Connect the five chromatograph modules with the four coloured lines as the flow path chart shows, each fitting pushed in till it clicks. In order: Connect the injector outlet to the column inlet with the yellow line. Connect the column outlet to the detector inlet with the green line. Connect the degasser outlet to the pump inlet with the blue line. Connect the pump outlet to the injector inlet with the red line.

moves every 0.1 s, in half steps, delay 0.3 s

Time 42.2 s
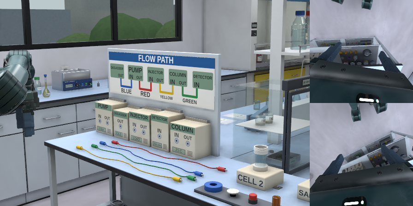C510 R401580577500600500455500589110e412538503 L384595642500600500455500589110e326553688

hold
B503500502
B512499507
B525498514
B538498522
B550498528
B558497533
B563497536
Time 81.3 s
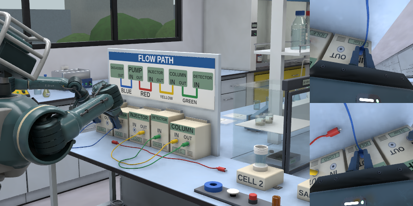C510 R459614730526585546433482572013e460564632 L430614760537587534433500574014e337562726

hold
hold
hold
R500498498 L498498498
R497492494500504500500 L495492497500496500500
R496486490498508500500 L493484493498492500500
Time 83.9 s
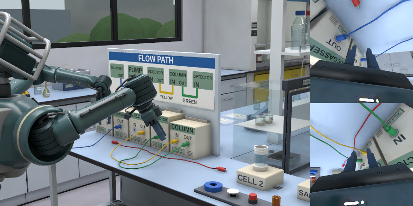C510 R512609660550587502508493599029e490551584 L443609732492587549401500484030e375550714

R584512420496528501500e508512464 L523512464500466500500
R588520427496530501500e507514479 L521518464500464500500
R593528435496530503500e507520495 L519528465500464500500
R592534441496528503500 L517532467500466500500
R585532448496526501500 L516532471500470500500
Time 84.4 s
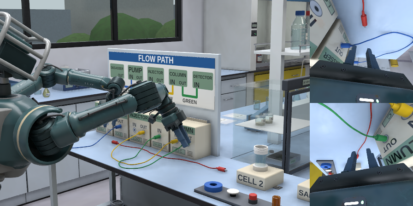C510 R533611637548587486534496594029e493554571 L449610722477587544411500455030e388553706

R570528456496522499500 L514528475500474500500
R550520470498516500500 L509520482500482500500
R532512483500508500500 L506512489500488500500
R513504494500504500500
hold
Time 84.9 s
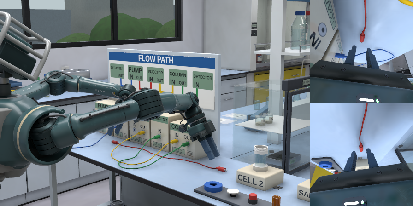C510 R555618622541587472556500583029e495560572 L454618714465587536428500431030e399560699

hold
hold
hold
hold
hold
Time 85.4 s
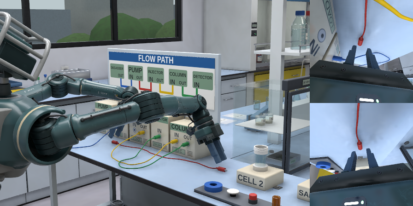C510 R559620619539587470560500580029e496562574 L455619712464587534432500427030e401561698

R498506498500500498500 L502506502
R498512498 L506514501500498500500
R498522498 L509524503
R498528498 L509528503502498500500
R498528498 L504528501
R500522498 L502522500
R500512500 L500514500
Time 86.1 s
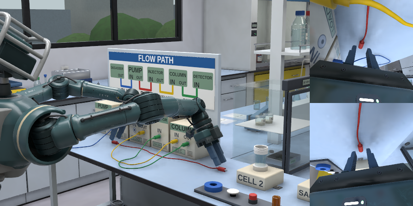C510 R559623619540587470560500580029e496563573 L456622713463587533433500426030e402563697

R500508500 L500508500
L500504500
hold
R500498500500500500470 L500500500500500500470
hold
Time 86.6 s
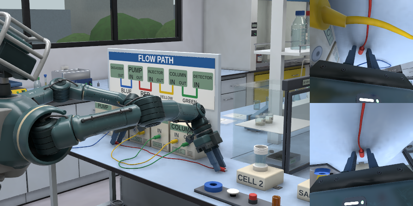C510 R559627619540587470560500580029e496565573 L456627713463587534433500426030e403566697

R500500500
hold
hold
hold
hold
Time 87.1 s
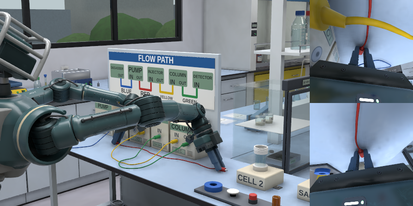C510 R559627619540587470560500580014e496565573 L456627713463587534433500426014e403566697

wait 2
R498496498500498500500 L500494500500502500500
R493488495500494500500 L500488500500508500500
R485472492500488500500 L500476502500514500500
R474456492500484500500 L501466504500520500500
R458438492500480500500 L501458506500526500500
R445426497500476500500 L499454508500532500500
R433416501500474500500 L498452511498532500500
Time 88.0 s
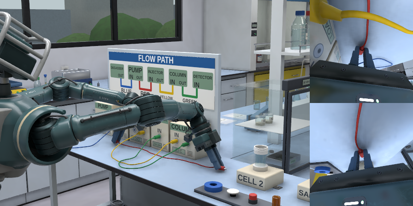C510 R557624618542586472556500583013e496563570 L456624713465587536429500430014e402564697

R428414503500472500500e480460453 L498452512498532500500
R426416506500472500500 L496456513500532500500
R425420512500474502500 L494458515500534500500
R426436528498474502500 L493466517500534500500
R424454547498474500500 L489476522500532500500
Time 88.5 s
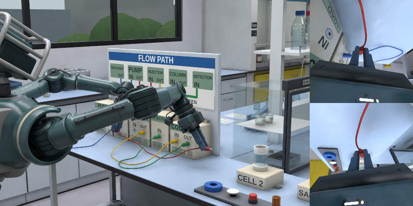C510 R543605618547586482537499593013e493554556 L456613715476587543413500451014e396556701

R423476565498474500500 L484488527500532500500
R422488579500474502500e495472547 L481494531500532500500e452484528
R422498585500474502500e493472558 L479498534500532500500
R421500590500472500500 L479500536498532500500
R421502590500472500500 L477500534498532500500
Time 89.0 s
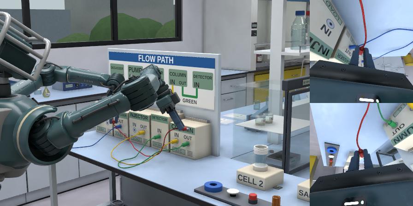C510 R523591627550586493513500599013e489547556 L454605720490587549402500479014e386550706

R421502590500472502500 L477500534500532500500
R423500587500474502500 L479500532500532500500
R423500589502474502500e479484574 L479500534500534500500
R421500590502474500500e474486575 L479500534500534500500
R421502590500472500500e472490575 L479500532500532500500
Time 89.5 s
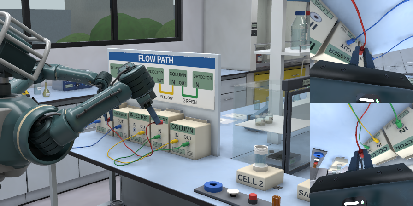C510 R502591650550587505489501599013e487542573 L448605729504587549400500508014e373548714

R429510588500472500500 L480502529500532500500
R440520591500472502500 L482506527500532500500
R454538590500474502500 L484514525500532500500
R468552592502474500500 L485520523500532500500
R478564591502474500500 L487524520498532500500
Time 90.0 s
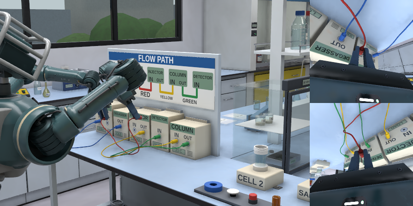C510 R481592675546587518463501593013e479540597 L442605738520587545409499540014e356552721

R484568590502474500500 L488526516498532500500
R489566583502474500500 L490524514500530498500
R491556570502478500500 L490520514500526498500
R494540550500484500500 L491516509500518500500
R497526531500492500500 L495510505500510500500
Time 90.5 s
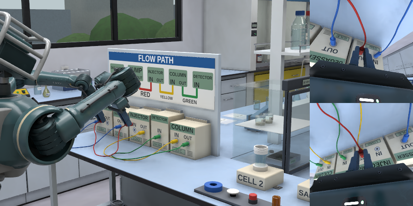C510 R473607699541587528443500582013e475551614 L438611743531587537424500565014e346558725

R500512514
R501504504500498500500 L500500500500502500500
hold
hold
hold
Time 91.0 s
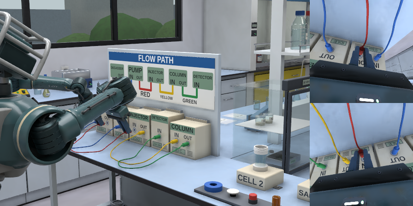C510 R472615709538587532435500576013e472556620 L437614745536587533432500574014e343560725

hold
hold
L498502500
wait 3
R502500502 L502500502
R505498503 L505500503
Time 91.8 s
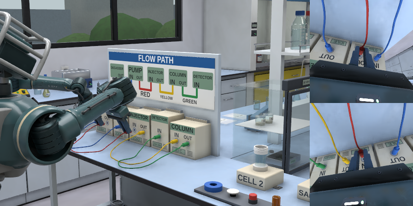C510 R472614709537587532434501575013e472556619 L437614745536587533433500574014e343560725

R507498507502498500500 L507500507
R510498511 L509500509
R512500512 L512500510
R512500512500498500500 L514500512
R514500512 L514500514e514494498
R516498514 L514500514
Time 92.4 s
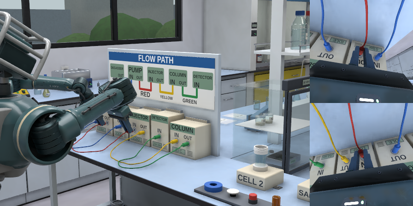C510 R474614710537587533434500575013e472557620 L438614747536587533432500574014e344560725

R519502515 L519500517
R519502517 L519502517
R519502517 L519502515
R519502517 L519502515
hold
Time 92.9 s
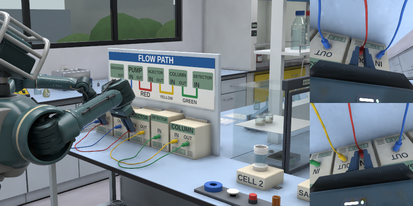C510 R476614712536587532433500574013e471559621 L441614749535588532432500574014e347560725

L519502515503502495500
hold
hold
R516500514 L516500514
R514500512 L512500510
R509500507 L507500505
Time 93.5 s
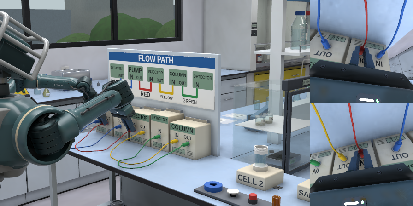C510 R476614713536588531433501574013e471559622 L441614749534588532433499574014e349560725

R504500501 L502500502
R500500498 L500500498
R497500496 L497500496
hold
hold
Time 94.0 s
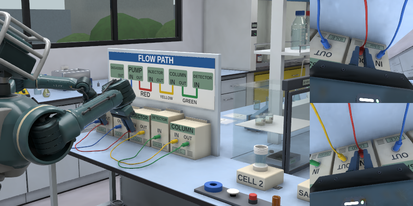C510 R476614713536587533433500574013e472558621 L441614749536587533433500574014e347560725

R497500496500500500518 L497500496500500500518
hold
hold
hold
hold
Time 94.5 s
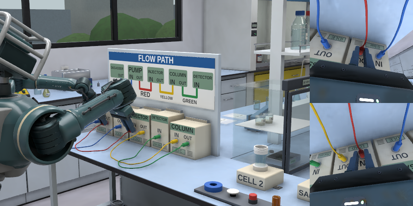C510 R475614712537587534433500574027e472558621 L441614748537587533433500574022e346560725

hold
L500498500
R498494498 L500494498
R495488497 L497488496
R492476491 L491476491
R487466484 L482466489
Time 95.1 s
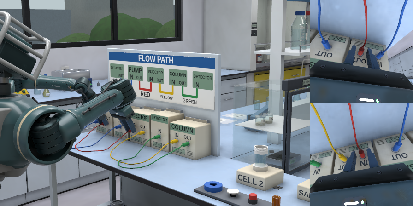C510 R475614712537587533433500574031e472558621 L440614748537587533433500574032e346560725

R479454473 L471454482
R472448462 L460448476
R466444451e505452465 L449446472
R465446445 L442446469
R465452447 L445450470
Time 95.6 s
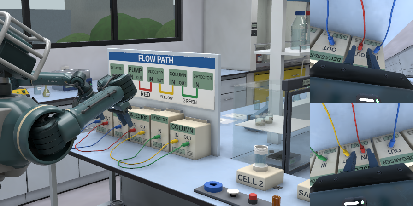C510 R472606708537587534433500574031e473553618 L436606745537587533433500574032e342558725

R470460454498500500500 L452458475e458488489
R480470467 L467472483
R487480480 L480482489
L491492495
L496498499
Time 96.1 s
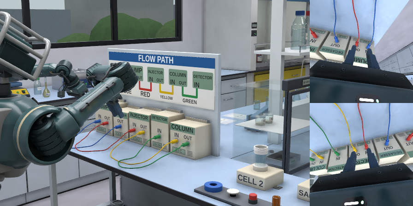C510 R463593695537587533433500574031e474543608 L422593738537587533433500574032e329555722

R500500500
hold
R500500500
hold
hold
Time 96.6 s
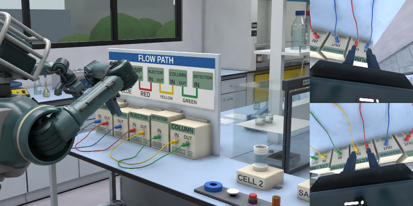C510 R462592693537587533433500574031e474541607 L420591737537587533433500574032e326554722

hold
hold
hold
hold
hold
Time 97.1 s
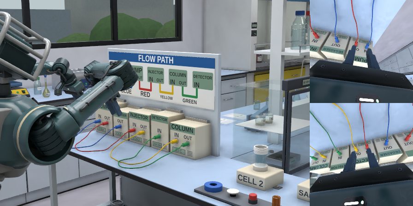C510 R462592693537587533433500574031e474541607 L420591737537587533433500574032e326554722

done
